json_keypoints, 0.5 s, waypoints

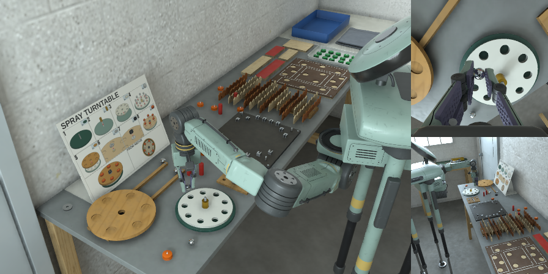R 682 84 91, 0 -1 -100, -92 -40 1, 18. Base. Camera 394 1103 992, 18 -81 -56, -98 -21 -1
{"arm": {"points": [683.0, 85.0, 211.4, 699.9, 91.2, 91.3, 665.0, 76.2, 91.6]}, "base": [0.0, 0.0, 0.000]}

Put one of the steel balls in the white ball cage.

{"arm": {"points": [686.7, 112.0, 177.3, 695.7, 116.1, 57.3, 678.2, 106.2, 57.3]}, "base": [-0.3, 0.0, 0.000]}
